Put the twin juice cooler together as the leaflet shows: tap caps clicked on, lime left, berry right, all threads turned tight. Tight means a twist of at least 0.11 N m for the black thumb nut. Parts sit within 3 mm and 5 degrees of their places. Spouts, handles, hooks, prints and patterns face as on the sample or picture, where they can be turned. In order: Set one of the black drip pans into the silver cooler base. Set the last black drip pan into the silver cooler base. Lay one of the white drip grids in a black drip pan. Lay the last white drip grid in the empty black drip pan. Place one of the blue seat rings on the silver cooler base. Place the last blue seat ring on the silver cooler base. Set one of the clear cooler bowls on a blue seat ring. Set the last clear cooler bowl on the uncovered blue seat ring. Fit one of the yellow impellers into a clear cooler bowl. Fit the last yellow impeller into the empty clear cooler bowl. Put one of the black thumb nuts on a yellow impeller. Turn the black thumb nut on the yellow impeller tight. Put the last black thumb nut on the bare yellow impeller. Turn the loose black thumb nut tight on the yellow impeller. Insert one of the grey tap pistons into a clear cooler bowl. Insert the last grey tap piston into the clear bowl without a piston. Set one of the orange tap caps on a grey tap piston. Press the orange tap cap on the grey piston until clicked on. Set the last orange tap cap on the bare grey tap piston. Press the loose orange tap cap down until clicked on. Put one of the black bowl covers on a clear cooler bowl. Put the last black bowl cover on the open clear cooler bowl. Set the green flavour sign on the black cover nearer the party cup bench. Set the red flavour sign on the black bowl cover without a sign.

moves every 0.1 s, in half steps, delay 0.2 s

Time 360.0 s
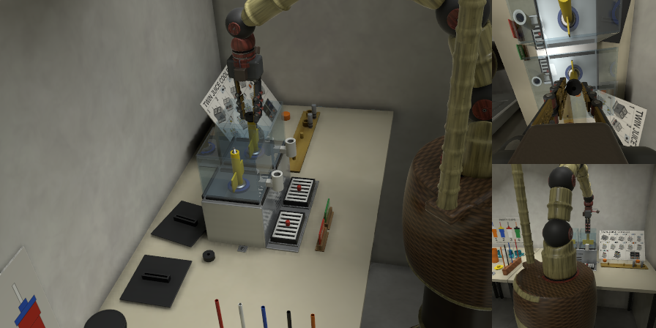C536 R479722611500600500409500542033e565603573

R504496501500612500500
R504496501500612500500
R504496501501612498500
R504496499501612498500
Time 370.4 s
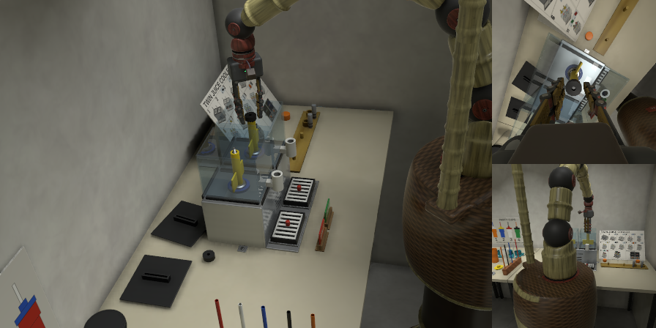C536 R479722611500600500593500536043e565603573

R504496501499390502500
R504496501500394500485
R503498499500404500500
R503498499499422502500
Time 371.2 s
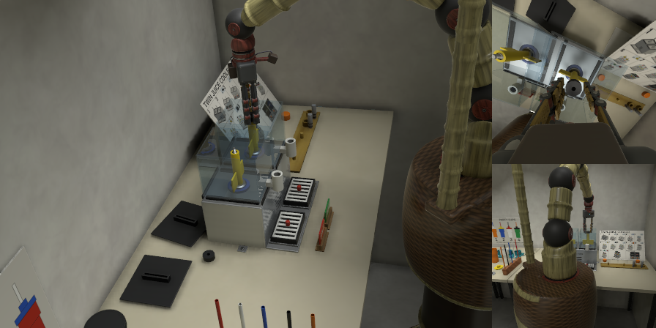C536 R479722611500600500481500598041e565603573

hold
hold
R502498501500532500493
R502498501500566500500
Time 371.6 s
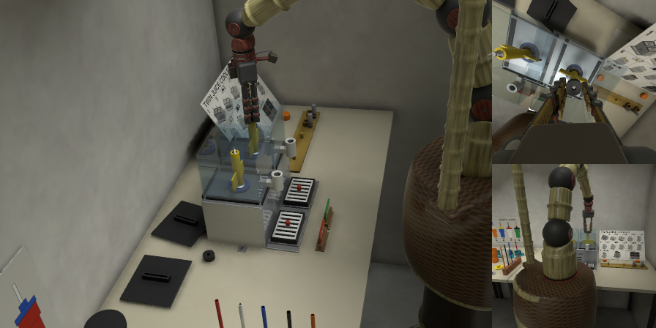C536 R479722611500600500480500598033e565603573

R504498501500590500500
R504496501500604500504
R504496499500612500500
R503496499500612500500
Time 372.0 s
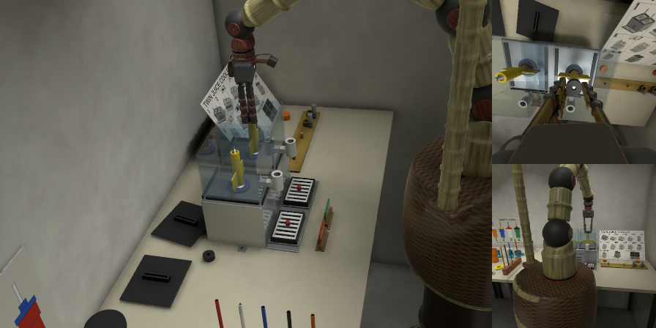C536 R479722611500600500512500599034e565603573

R499496502500612500500
R501496503500614500500
R503496503501614503490
R503496499501612503500
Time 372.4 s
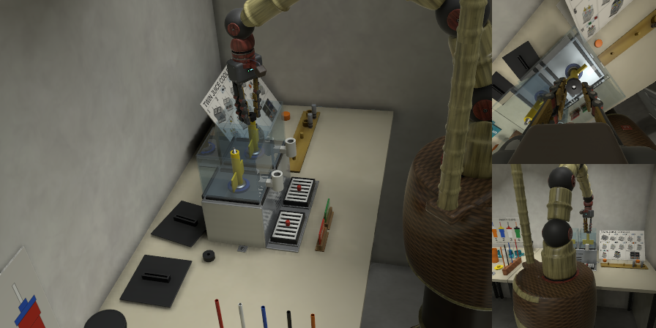C536 R480722610501600499586499551035e564603573

R503496503502612501500
R503496503501612498500
R503496499500612500500
R504496501502612501500
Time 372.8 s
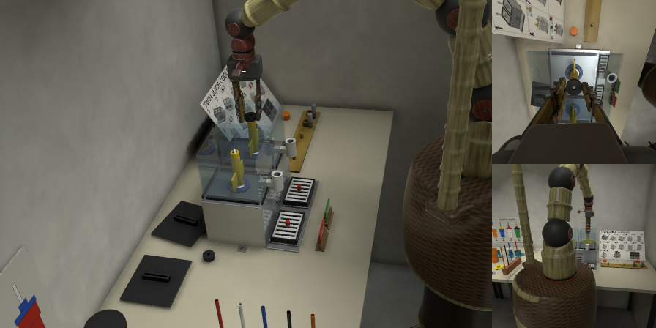C536 R480722611500600500595500470033e565603573

R507496504502612501504
R506496500500612500500
R502496501501600498500
R504496501501582498500
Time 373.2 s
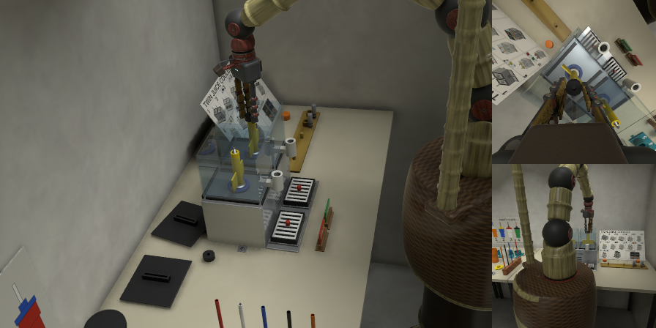C536 R480722611500600499543499410033e565603573

R508496500501548498500
hold
R507496498500506500500
hold
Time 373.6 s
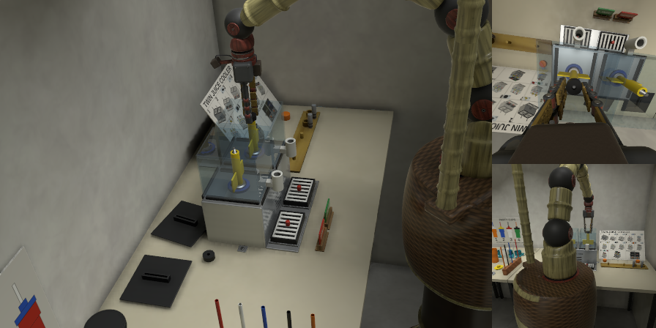C536 R479722611500600500488500401033e565603573

hold
hold
R504496499500502500510
R504496499500502500509
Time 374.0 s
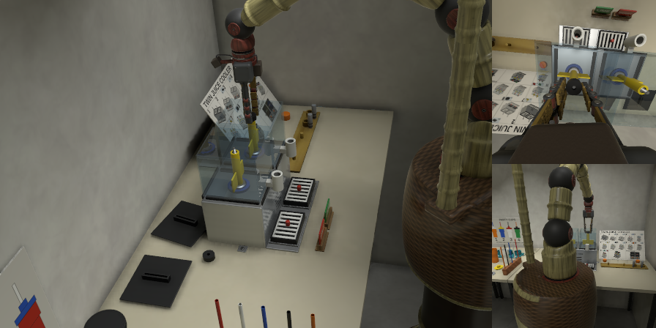C536 R479722611500600500486500401033e565603573

R504496499
hold
hold
hold
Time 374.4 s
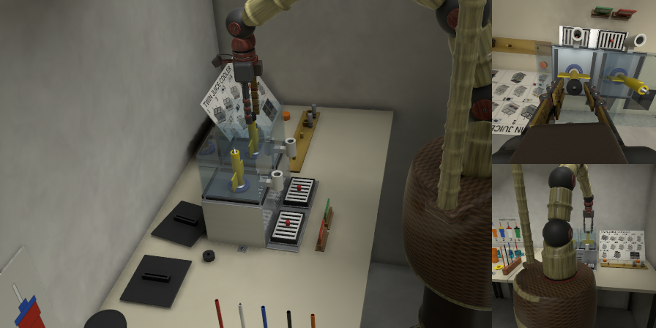C536 R480722611500600500485500401043e565603573

hold
hold
hold
R503480499
R503464499500500500519
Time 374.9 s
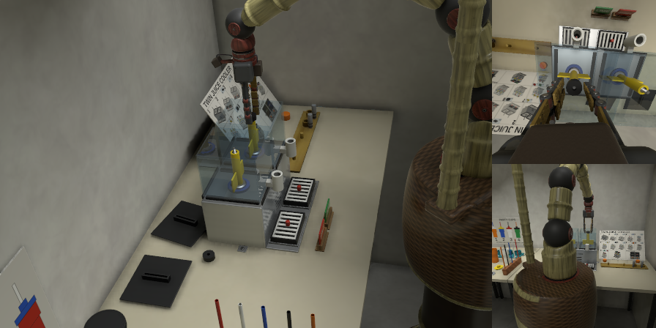C536 R479722611500600500485500401042e565603573

R502454494500496500500
R499456489500488500500
R490462478500472500500
R484470464500456500500
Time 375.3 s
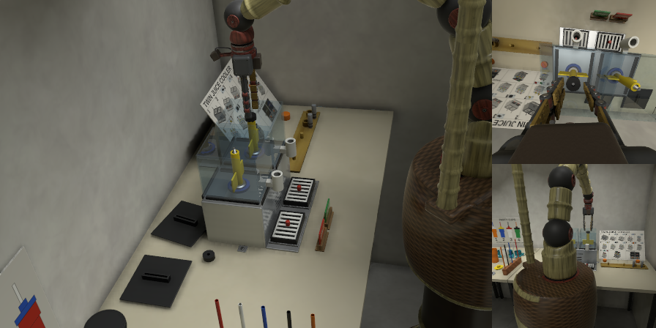C536 R479717610500600500486500401043e567601572

R476474444500436500500
R470474430500418500500
R468482423500410500500
R466492422499408502500
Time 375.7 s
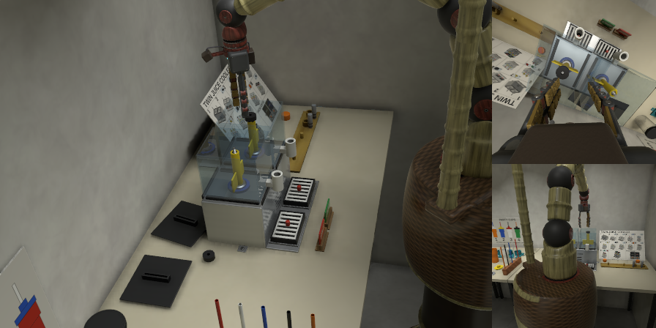C536 R475710603500600500519500402061e566599568

R466496422499406502500
R466496422498404499500
R466498420498406499500
R464498422499406502500
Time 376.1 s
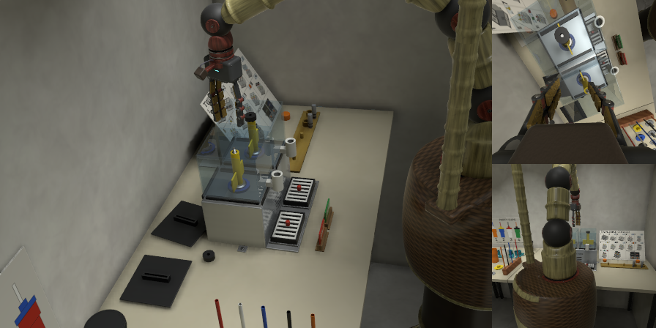C536 R466708583500600501584500445061e563600561

R464496420499406502500
R464496420499406502500
R466496422499404502500
R466498422498406499500
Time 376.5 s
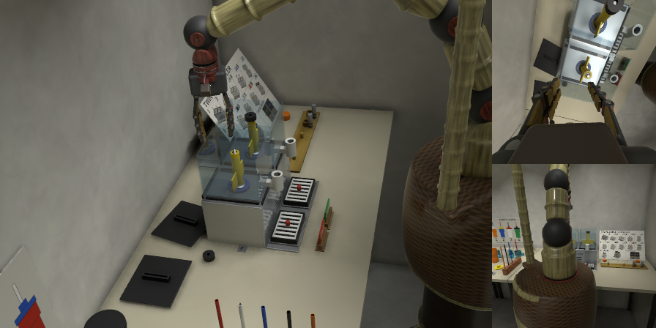C536 R457708566500600501599500514061e557603555

R467496425498410499500
R469498432499416502500
R477500445499432502500
R486508458499450502500
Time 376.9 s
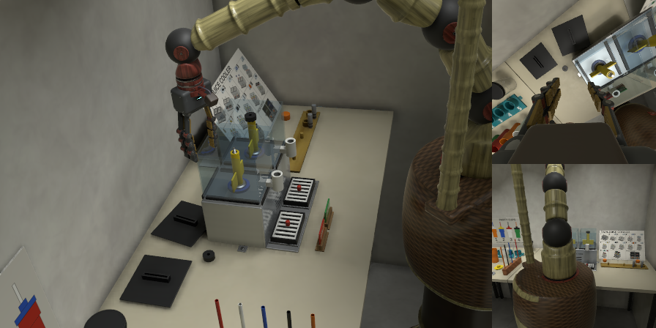C536 R450708551501600500572499569061e551607548

R490526472499464502500
R492548479500474500500
R495570484500480500500
R496582486499486502500
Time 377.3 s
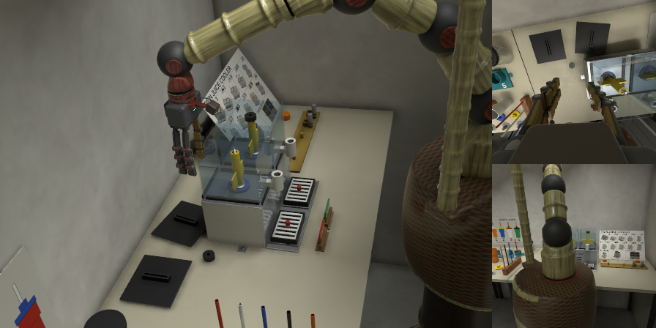C536 R445713540500600501535499594061e547611544

R500596492499492502500
R505604497
R506614500
R504616501
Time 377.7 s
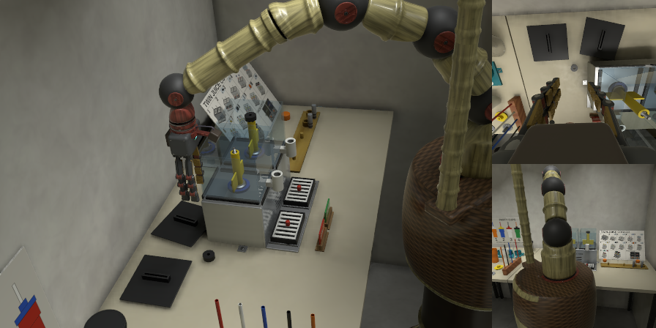C536 R443733538500600501526499596061e541619542

R504620501
R504618499
R504610499
R504596499
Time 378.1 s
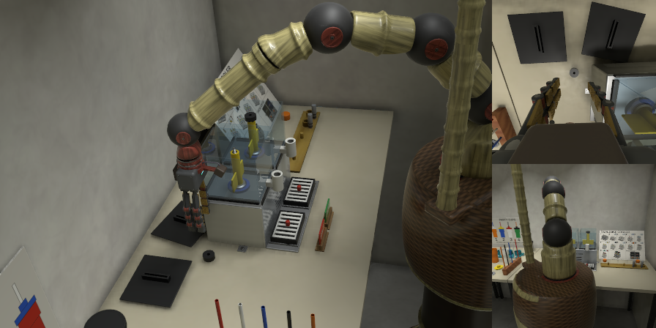C536 R443760538500600501526499596061e534631542

R504572501
R504548501
R502524501
R504512499
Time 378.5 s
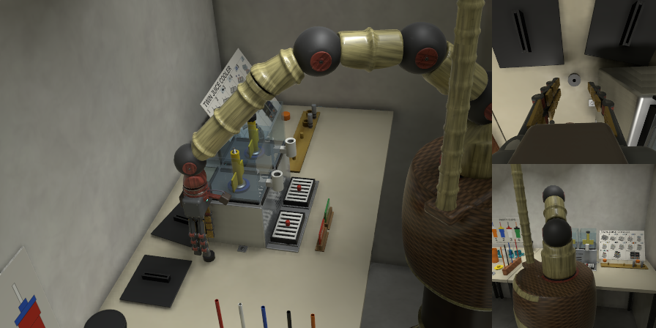C536 R444780538500600501527500596061e528644542

R504504499
hold
hold
hold
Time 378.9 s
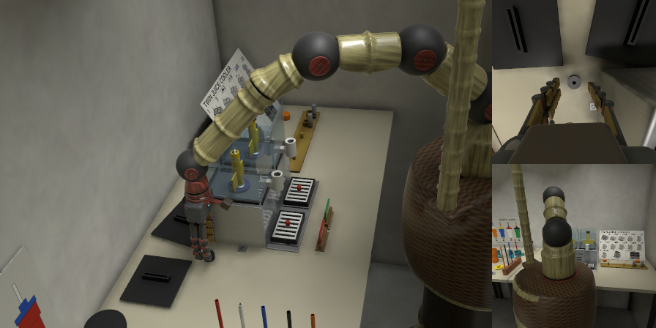C536 R444783538499600500527500596061e527647542

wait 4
R502510501500500500488
R501526503
R504532501
R502526501
R503512499
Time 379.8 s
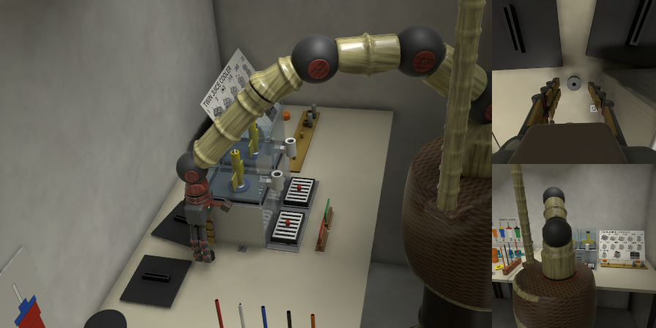C536 R443786538500600500527500596061e526650542

hold
hold
R504496501500500500479
R502496501
